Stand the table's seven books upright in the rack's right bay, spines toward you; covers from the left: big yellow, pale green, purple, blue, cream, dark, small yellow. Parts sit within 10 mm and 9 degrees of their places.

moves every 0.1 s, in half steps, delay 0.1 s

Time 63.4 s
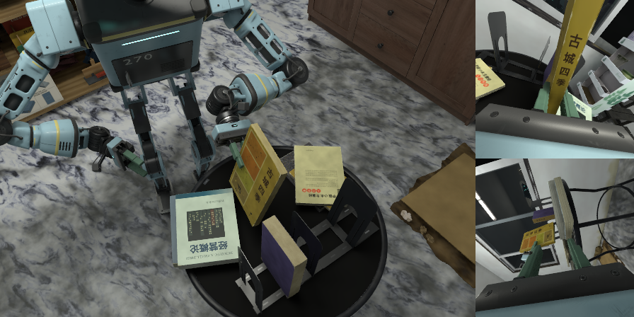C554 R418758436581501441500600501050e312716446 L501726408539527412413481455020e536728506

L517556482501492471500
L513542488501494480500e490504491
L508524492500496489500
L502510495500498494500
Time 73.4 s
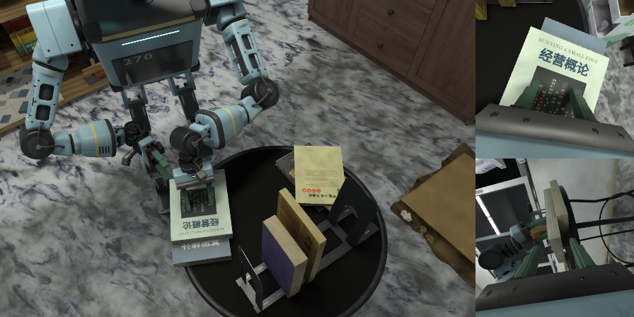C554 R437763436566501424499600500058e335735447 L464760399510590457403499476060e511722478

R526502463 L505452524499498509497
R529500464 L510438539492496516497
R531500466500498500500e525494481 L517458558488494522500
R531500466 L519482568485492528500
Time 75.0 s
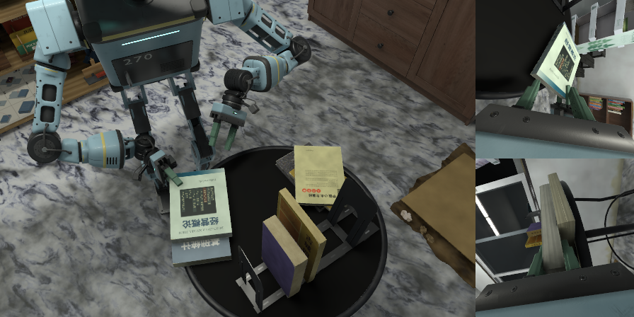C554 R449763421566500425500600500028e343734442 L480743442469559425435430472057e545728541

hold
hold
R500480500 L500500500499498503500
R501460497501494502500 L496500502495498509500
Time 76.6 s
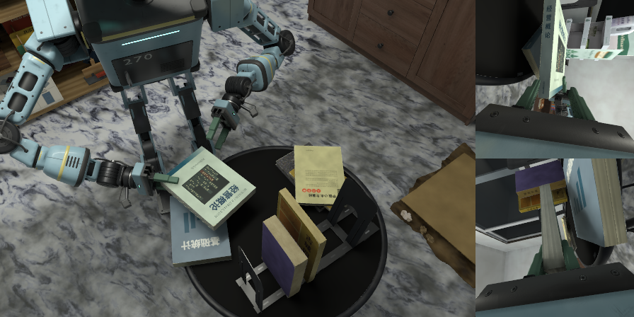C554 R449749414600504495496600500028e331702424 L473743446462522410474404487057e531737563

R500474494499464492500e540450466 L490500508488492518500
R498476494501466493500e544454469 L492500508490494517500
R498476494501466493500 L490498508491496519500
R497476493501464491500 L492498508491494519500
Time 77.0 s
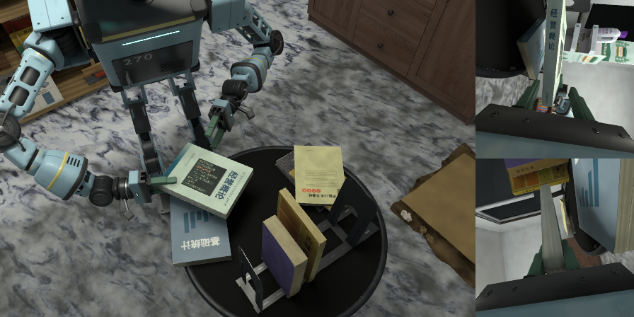C554 R448746413598504520496600499028e340689417 L471743448464512407487401493057e521741570

R497474493503466490500 L492498506490494517500
R497478493503468492500 L492500506491496515500
R498480494503474492500 L495500504493496509500
R499484498504484494500 L497500503496498506500
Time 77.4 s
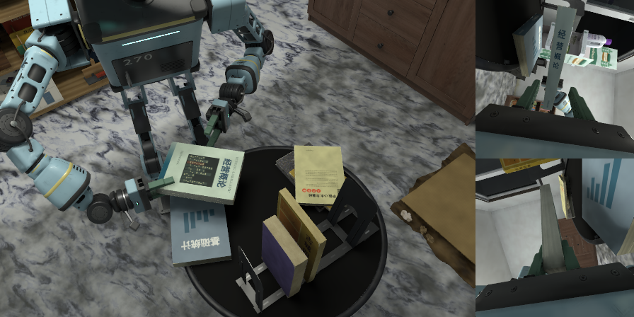C554 R447742410589504545497600498028e351685414 L470743449467501406498400500057e513743574

R500488500503492492500 L497498503498498505500
hold
R501494502505500491500
hold
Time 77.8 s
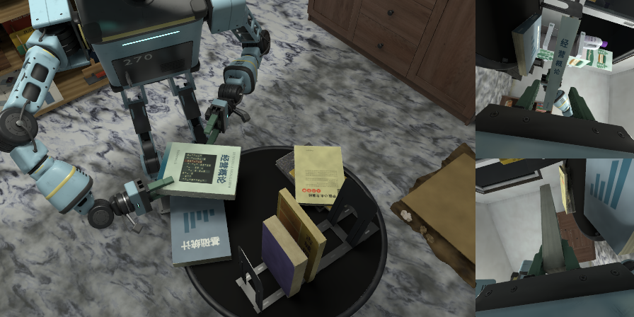C554 R447742410588503547498600499028e352685414 L469742450468500405500400500057e512743575

R500494500505500491500
hold
hold
hold
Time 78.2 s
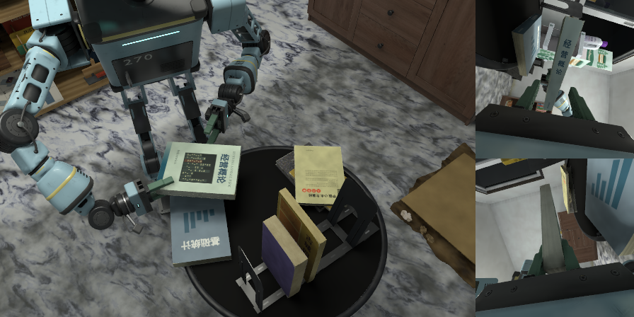C554 R447742410588501547499600499028e353685414 L469742450468500405500400500057e512743575

hold
R501492502
hold
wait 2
L496498484498502501500
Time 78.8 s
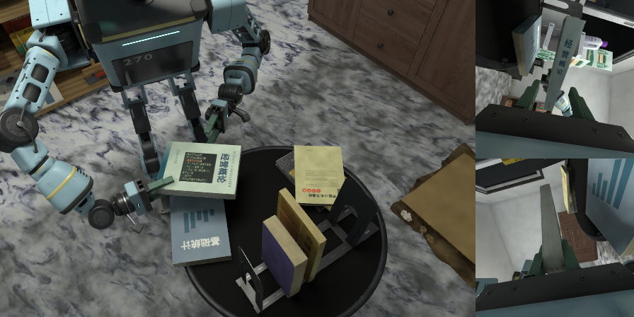C554 R447741410588501547499600499028e352685414 L469742450468500405500400500057e512743575

L492496469
L489496457498500501500
L486496456
R499494503503500492500 L484498455
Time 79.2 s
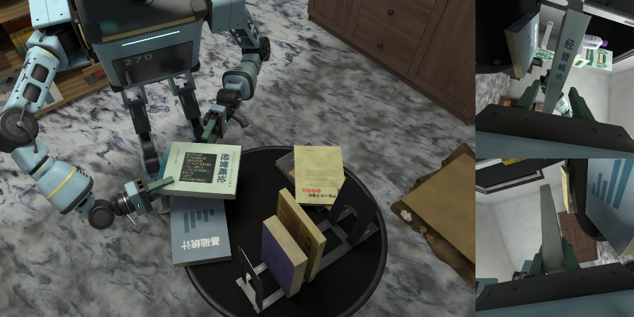C554 R447741410588501547499600499028e352685414 L467742441467499406500400501057e511748565

L484498457
R500494500504500494500 L486500460
L487500469
L492498482
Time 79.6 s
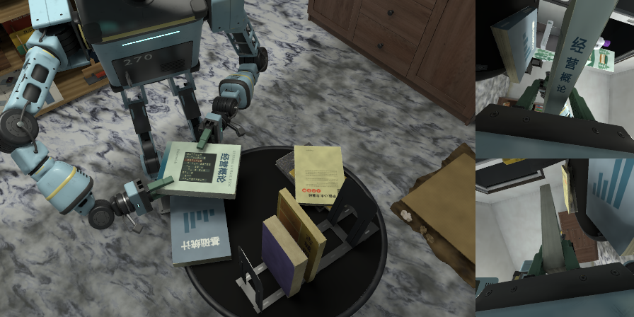C554 R447741410588500547500600500028e352685414 L464742432467498406500400502057e508751556

hold
hold
L501500502500500500460
L500500500499500498460
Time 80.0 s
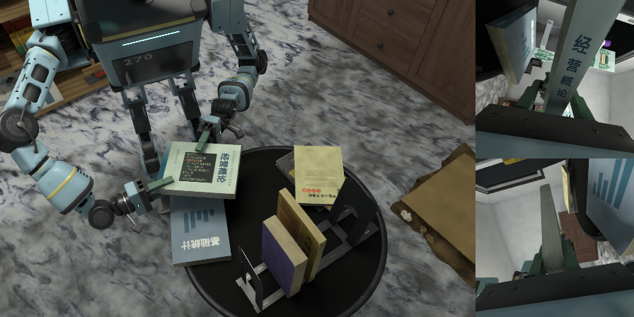C554 R447741410588500547500600500028e352685414 L464742431467499406500400501047e508751555

L500500500500500500460
L500500500500500500467
hold
hold
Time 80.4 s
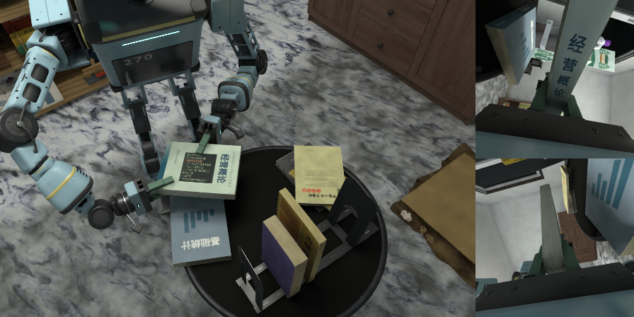C554 R447741410588501547499600499028e352685414 L464741431467498406500400502028e508751555

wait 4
R501496502502500499530 L497500499
hold
L498500501
hold
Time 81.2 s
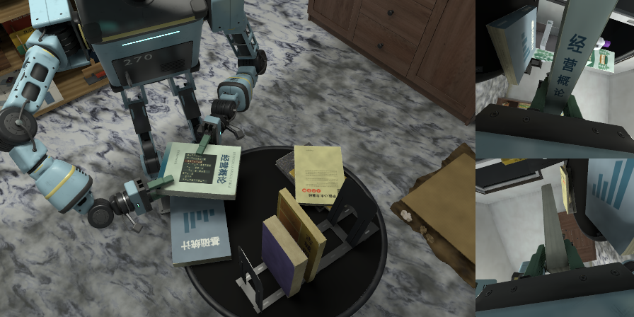C554 R447741410588502547498600499051e352684413 L464743431468500405500400500028e508752555

R498504501501500497500
R498502501
R488500496
R471500486
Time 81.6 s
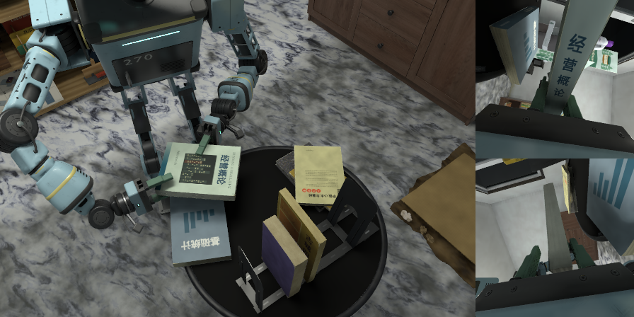C554 R447741410588500547500600500058e352685414 L464742431467501406500400499028e508751555

R446502475 L501490497494502496500
R427502465 L506482493495504489500
R428504473500508500500 L511470491496506480500
R447510498500522500500 L514462488498508473500
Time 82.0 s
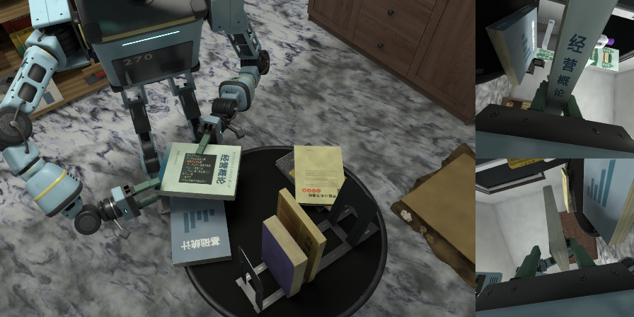C554 R434741404589500546500600500058e344684415 L464740430465503406494400499028e515750551

R468516522500530500500 L518454486495508467500e565472454
R481520534500534500500 L520452485494510466500e566464451
R489520537500536500500e425526537 L521456483494510466500e567458448
R489520537500536500500e425536544 L523458482496508465500e565454447
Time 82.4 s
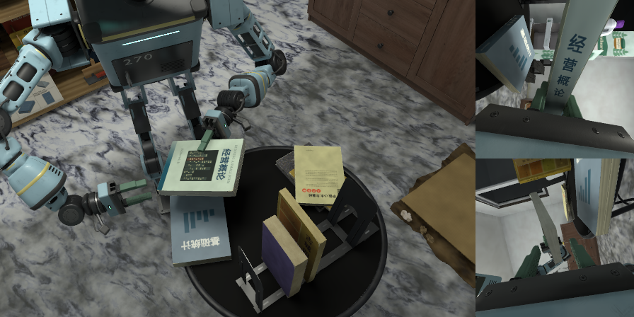C554 R428745409597500524500600500058e328687421 L468732427460513409469405500028e531741539

R487518536500534500500e436536544 L521464483497504467500e550460453
R487518536500534500500 L523470482497498467500e531470459
R487518536500536500500 L525484481497492467500e511484469
R487518536500536500500 L525496483495486467500e495500478
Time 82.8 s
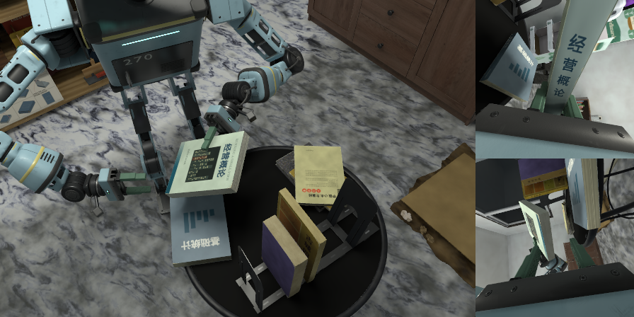C554 R425749418600500494500600500058e315695431 L474726422466527410442419498028e539734529

R486520538500534500500 L525506483494482470500
R486520538500534500500 L524508484497480471500
R485520537498536501500 L524508484498480473500
R483520537498536501500 L524510484495480472500
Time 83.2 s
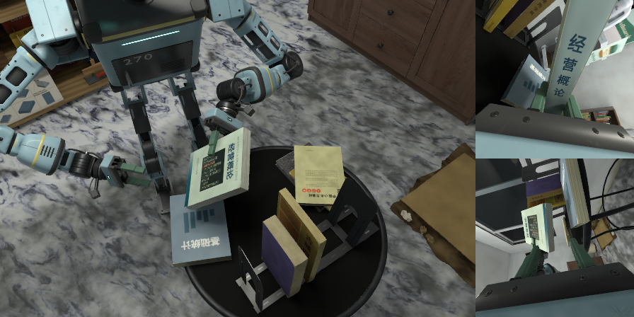C554 R423752425596500472500600501058e310704440 L479728419484533407427433489028e535737524

R483520537498534501500 L526512485497480471500
R485518537498532501500 L524510486497480471500
R487516531500528500500 L524508486497480471500
R489512522501520502500 L523510488497480471500
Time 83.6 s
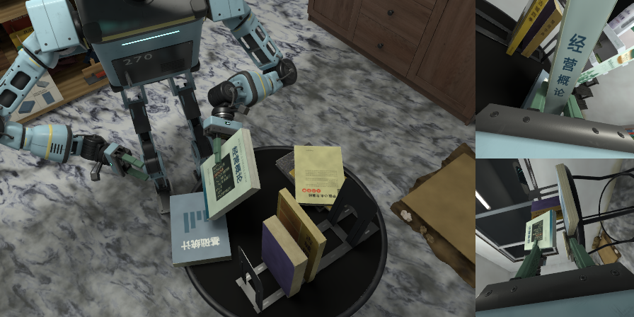C554 R419756433586500449500600500058e310713445 L484731416506534406416450476028e529740520

R493506514500512500500 L525508488497480471500
R497502508500506500500 L524508486497480471500
R500502504500504500500 L524510486498480468500
L523516486500482468500
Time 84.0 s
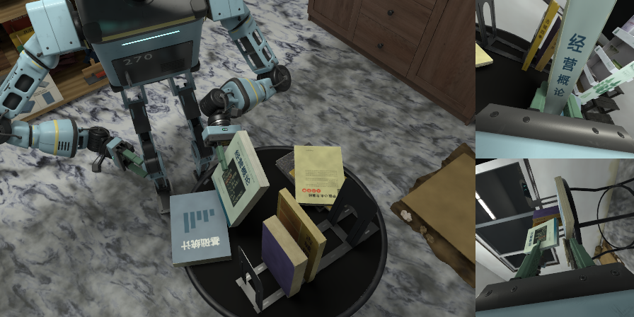C554 R418758436581501441499600501058e311716447 L491735412531530410412473460028e524742515

L523520486500486468500
L524526486502488467500
L521526489501490471500
L514516492501494480500
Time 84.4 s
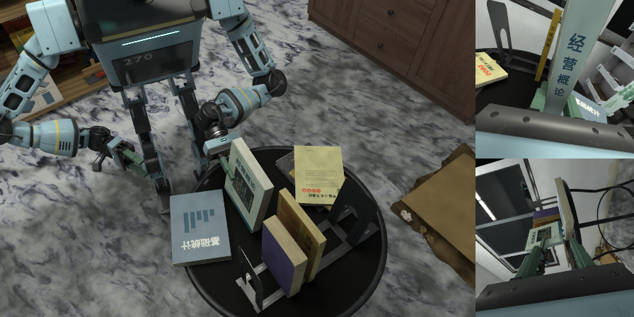C554 R418758436581501441500600501058e311716447 L496742409546524415413495451028e521742513

L507508495499498487500
L504502498497498493500
L502500499498498494500
hold
